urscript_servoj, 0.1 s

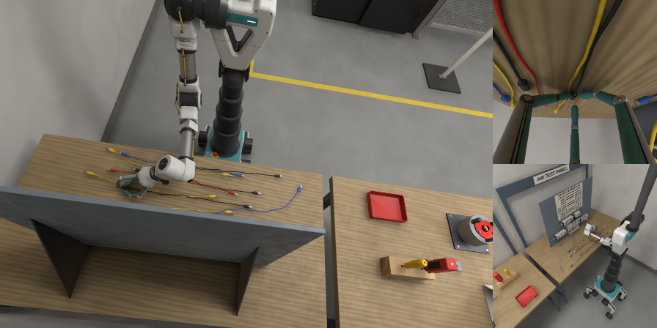R joints 13 -3 -7 81 -49 -91 26, 526 -385 818, 12 -72 -68, 91 -20 37, 24, tips 0 -18 199, 16 9 199, -17 10 199. Torso joints 456. Base. Camera 911 23 1964, -45 7 -89, -10 99 13
servoj([0.2219, -0.0595, -0.1155, 1.4086, -0.8563, -1.5850, 0.4534])
rq_move(220)
set_thumb([0.000, -0.018, 0.199])
set_index([0.016, 0.009, 0.199])
set_middle([-0.017, 0.010, 0.199])
set_torso([0.456])
set_base([0.000, 0.000, 0.0000])

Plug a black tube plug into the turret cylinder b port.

servoj([0.2192, -0.0557, -0.1125, 1.3991, -0.8499, -1.5733, 0.4620])
rq_move(213)
set_thumb([0.000, -0.024, 0.202])
set_index([0.016, 0.010, 0.199])
set_base([0.000, 0.000, -0.0001])
